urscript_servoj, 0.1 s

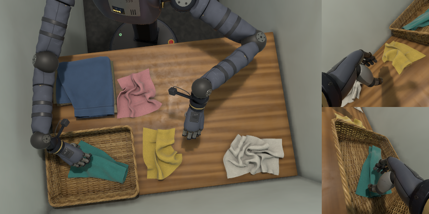R joints 72 12 -44 35 77 -69 -52, 734 -118 85, 4 6 -100, 49 87 7, 50, tips 15 14 124, 21 79 125, 4 79 126, -13 79 122, -28 81 109. L joints 51 70 -42 119 51 -70 45, 548 324 172, 17 0 -99, -99 0 -17, 54, tips 15 -12 125, 21 -81 126, 4 -81 126, -13 -82 122, -28 -84 110. Torso joints 639. Base. Camera 579 216 1169, -9 -1 -100, -15 99 0
servoj([1.2516, 0.2149, -0.7742, 0.6159, 1.3406, -1.2117, -0.9081]) # right
rq_move(123) # right
set_thumb([0.015, 0.014, 0.124]) # right
set_index([0.021, 0.079, 0.125]) # right
set_middle([0.004, 0.079, 0.126]) # right
set_ring([-0.013, 0.079, 0.122]) # right
set_little([-0.028, 0.081, 0.109]) # right
servoj([0.8828, 1.2132, -0.7406, 2.0744, 0.8972, -1.2211, 0.7804]) # left
rq_move(112) # left
set_thumb([0.015, -0.012, 0.125]) # left
set_index([0.021, -0.081, 0.126]) # left
set_middle([0.004, -0.081, 0.126]) # left
set_ring([-0.013, -0.082, 0.122]) # left
set_little([-0.028, -0.084, 0.110]) # left
set_torso([0.639])
set_base([0.000, 0.000, 0.0000])

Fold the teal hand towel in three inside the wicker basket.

servoj([1.2148, 0.2349, -0.7799, 0.6714, 1.3371, -1.2138, -0.9463]) # right
set_ring([-0.013, 0.080, 0.122]) # right
set_little([-0.028, 0.082, 0.109]) # right
servoj([0.8833, 1.2127, -0.7408, 2.0745, 0.8963, -1.2219, 0.7810]) # left
rq_move(111) # left
set_thumb([0.015, -0.013, 0.125]) # left
set_index([0.021, -0.082, 0.126]) # left
set_base([0.000, 0.000, 0.0001])
